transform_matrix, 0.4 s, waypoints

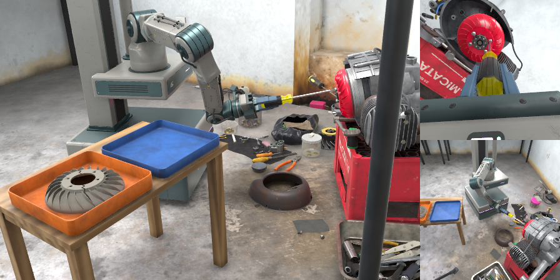R 557 -58 391, 97 13 18, -6 -64 77, 31. Base. Camera 746 -1589 952, -25 87 -42, 97 25 -6
matrix: -0.214 -0.060 0.975 0.557 0.762 -0.635 0.128 -0.058 0.611 0.770 0.182 0.391; gripper: 0.031
base: 0.000 0.000 0.000

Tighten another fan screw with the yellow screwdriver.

matrix: -0.217 -0.055 0.975 0.558 0.757 -0.640 0.132 -0.055 0.617 0.766 0.180 0.390; gripper: 0.021
base: 0.000 0.000 -0.001
